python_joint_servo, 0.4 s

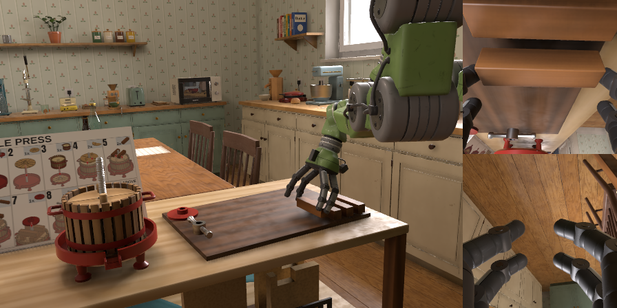R joints 30 -4 90 37 43 -123 -47, 548 -468 280, 36 -20 -91, 50 86 0, 26, tips 19 -21 146, 18 21 146, -18 21 147, -18 -21 146. L joints -42 5 69 13 20 -127 74, 468 -13 61, 9 47 -88, -98 19 0, 104, tips 18 60 146, 18 -60 145, -18 -68 147, -18 68 146. Torso joints 688. Base. Camera -209 774 413, 77 -60 -21, -62 -78 -4
right.servo_j([0.524, -0.063, 1.575, 0.645, 0.747, -2.145, -0.823])
right.gripper.move(0.026)
right.move_thumb(0.019, -0.021, 0.146)
right.move_index(0.018, 0.021, 0.146)
right.move_middle(-0.018, 0.021, 0.147)
right.move_ring(-0.018, -0.021, 0.146)
left.servo_j([-0.730, 0.080, 1.213, 0.227, 0.355, -2.209, 1.286])
left.gripper.move(0.104)
left.move_thumb(0.018, 0.060, 0.146)
left.move_index(0.018, -0.060, 0.145)
left.move_middle(-0.018, -0.068, 0.147)
left.move_ring(-0.018, 0.068, 0.146)
torso.move(0.688)
base.move(0.000, 0.000, 0.000)

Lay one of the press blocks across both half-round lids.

right.move_thumb(0.019, -0.021, 0.147)
right.move_index(0.018, 0.022, 0.147)
left.servo_j([-0.618, -0.072, 1.473, 0.270, 0.410, -2.353, 1.201])
left.gripper.move(0.089)
left.move_thumb(0.018, 0.052, 0.146)
left.move_index(0.018, -0.050, 0.146)
